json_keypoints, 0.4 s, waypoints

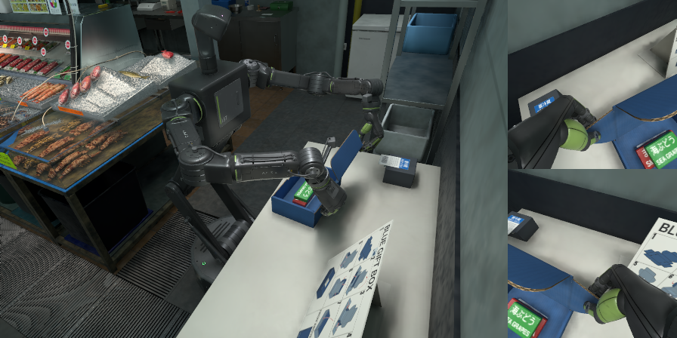R 573 -160 191, -40 38 -84, 91 7 -40, 2, tips 15 35 124, 21 53 126, 4 51 125, -12 51 122, -28 53 110. L 574 176 191, -41 -37 -84, -91 8 41, 0, tips 15 -38 125, 21 -53 126, 4 -53 126, -13 -51 122, -27 -53 110. Base. Camera 813 -859 870, -47 65 -60, 84 54 -7
{"right": {"points": [620.5, -205.1, 291.3, 562.6, -160.5, 195.5, 582.8, -159.0, 186.5], "thumb": [15.1, 35.2, 124.3], "index": [21.1, 53.1, 125.9], "middle": [3.8, 51.5, 125.3], "ring": [-12.4, 51.1, 121.7], "little": [-27.9, 53.2, 109.6]}, "left": {"points": [622.8, 219.8, 291.7, 564.7, 176.4, 195.5, 583.4, 174.8, 187.2], "thumb": [14.5, -37.5, 125.2], "index": [21.2, -53.5, 125.9], "middle": [3.7, -52.5, 126.0], "ring": [-12.7, -51.2, 121.5], "little": [-27.1, -53.5, 109.5]}, "base": [0.0, 0.0, 0.000]}

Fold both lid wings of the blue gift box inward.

{"right": {"points": [602.2, -202.7, 299.7, 556.7, -156.6, 198.1, 575.1, -161.0, 190.0], "thumb": [16.1, 49.7, 120.3], "index": [20.4, 44.0, 122.9], "middle": [3.8, 52.3, 123.8], "ring": [-11.9, 45.8, 120.8], "little": [-27.9, 49.3, 109.6]}, "left": {"points": [604.4, 217.9, 299.3, 557.7, 172.3, 198.1, 575.6, 176.4, 190.0], "thumb": [16.5, -52.5, 119.9], "index": [20.2, -49.4, 123.1], "middle": [3.7, -48.4, 124.3], "ring": [-12.6, -49.1, 121.3], "little": [-27.2, -49.4, 109.6]}, "base": [0.0, -0.3, 0.000]}
